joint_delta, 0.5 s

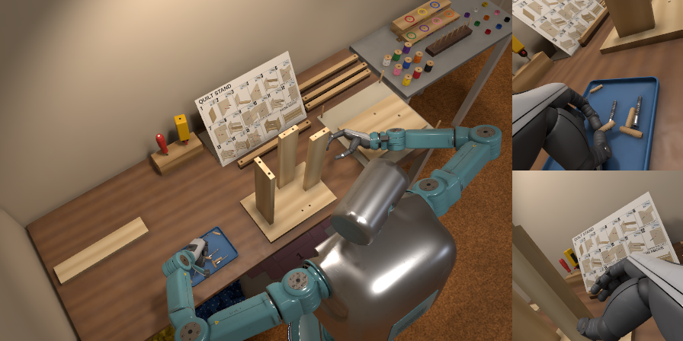R joints 69 86 -85 126 -160 -11 -49, 438 -192 1009, 1 96 -27, 100 0 1, 38, tips 15 20 124, 21 73 125, 4 73 126. L joints 78 83 -93 102 -66 39 142, 430 370 834, -12 -12 -99, -75 66 1, 0, tips 18 -37 106, 20 -54 108, 7 -45 64. Torso joints 266. Base. Camera -157 521 2397, 43 -28 -86, -57 -82 -2

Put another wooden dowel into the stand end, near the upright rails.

R500500500500500500500499t499500500i500500500m500499500 L513510513512492522519500t500496498i500504497m500500499 B500500500
